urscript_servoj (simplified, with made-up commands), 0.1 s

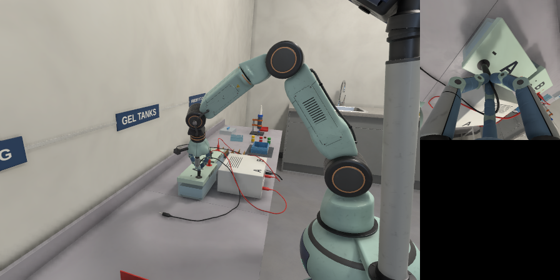R joints 6 18 102 153 -46 -90, 479 -134 147, 7 -35 -93, 20 -91 36, 2, tips 0 -10 145, 8 4 144, -7 3 144. Torso joints 220. Base. Camera 163 737 542, 28 -91 -29, -95 -31 3
servoj([0.0976, 0.3177, 1.7835, 2.6724, -0.8096, -1.5674])
rq_move(252)
set_thumb([0.000, -0.010, 0.145])
set_index([0.008, 0.004, 0.144])
set_middle([-0.007, 0.003, 0.144])
set_torso([0.220])
set_base([0.000, 0.000, 0.0000])

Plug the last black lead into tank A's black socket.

servoj([0.0974, 0.3206, 1.7846, 2.6703, -0.8064, -1.5645])
rq_move(235)
set_thumb([0.000, 0.011, 0.131])
set_index([-0.018, -0.010, 0.123])
set_middle([0.019, -0.011, 0.123])
set_base([0.000, 0.000, -0.0001])
